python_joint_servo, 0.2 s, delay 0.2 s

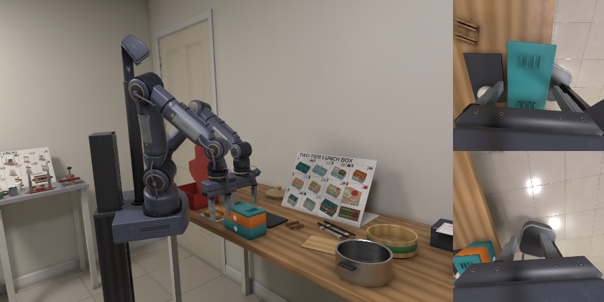R joints 20 -4 -22 123 -21 49 39, 245 -429 182, 0 0 -100, -93 -36 0, 48. L joints -47 62 3 76 -19 59 -8, 394 -185 127, 0 0 -100, -93 -36 0, 105. Torso joints 590. Base. Camera 51 -1419 559, 22 96 -16, 97 -23 -5
right.servo_j([0.349, -0.065, -0.390, 2.140, -0.374, 0.854, 0.679])
right.gripper.move(0.048)
left.servo_j([-0.822, 1.089, 0.053, 1.324, -0.325, 1.026, -0.137])
left.gripper.move(0.105)
torso.move(0.590)
base.move(0.000, 0.000, 0.000)

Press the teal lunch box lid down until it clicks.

left.servo_j([-0.822, 1.090, 0.054, 1.321, -0.324, 1.029, -0.139])
left.gripper.move(0.060)
